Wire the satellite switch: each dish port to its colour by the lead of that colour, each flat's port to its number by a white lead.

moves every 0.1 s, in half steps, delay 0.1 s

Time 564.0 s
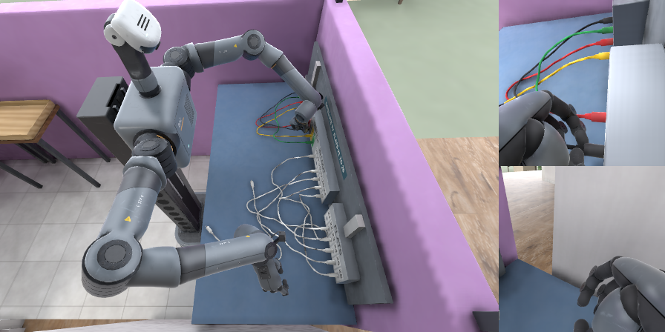C558 R517710276539591513513508401006t517531608i525562609m506544575r487540566e432611269 L560727448539592490551470419000t513461607i525445611m506455566r487458559e497626470

L528498489t506488494i498518488m500500499r500500499
R507506497 L520500493
L509500498t506488493i498520487m500500498
L500500498
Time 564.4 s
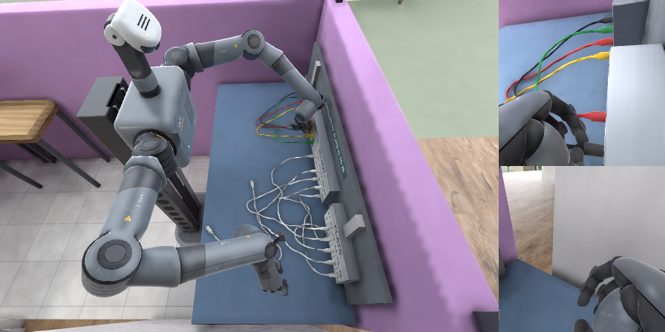C558 R518710276539591512513508401006t517531608i525562609m506544575r487540566e432611269 L560727448540591490551469420000t513460607i525445611m506455565r487458558e497626470

L496500499i498520486r500499499
R502504500 L496500499
hold
R500502500 L498498498
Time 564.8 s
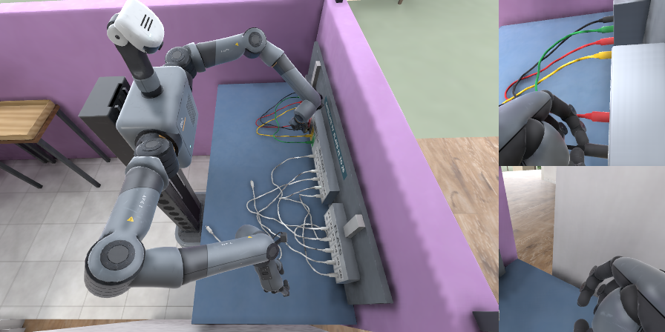C558 R518711276539591512513508401006t517531608i525562609m506544575r487540566e432611268 L560727448540591489550469419000t514461607i525446611m506455564r486457557e497624472

R500502500 L498498498
hold
hold
L507498497500498498500
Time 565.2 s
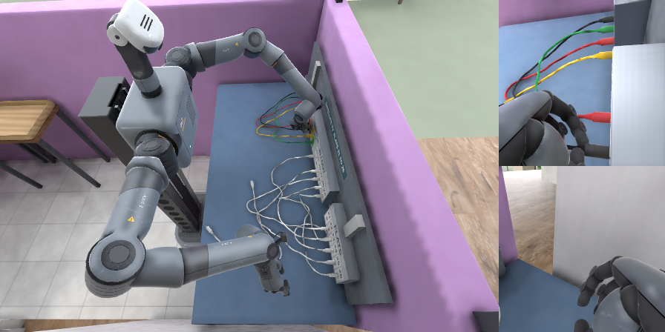C558 R519711276539591512513508401006t517531608i525562609m506544575r487540566e432611268 L559727448540591489550469419000t513461607i524446611m506455564r486457557e497624472

L513498494500496498500
L521498494501496496500
R500504498 L528498493501496496500
L534498494499496496500
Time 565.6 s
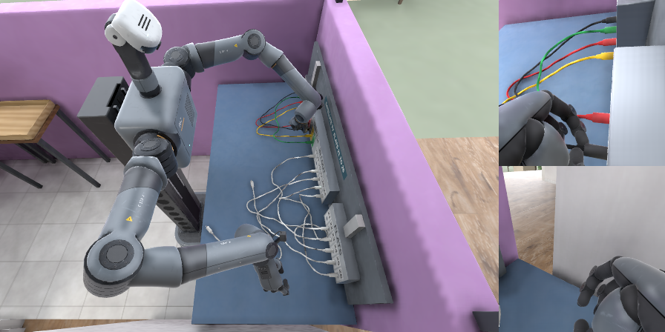C558 R518710276539591513513508401006t517531608i525562609m506544575r487540566e432611269 L560727448540591491553469421000t513460606i525446611m506455564r486457557e497626471

R505506497 L540500495499498496500
R505506497 L538502491
L535502486
L536502482
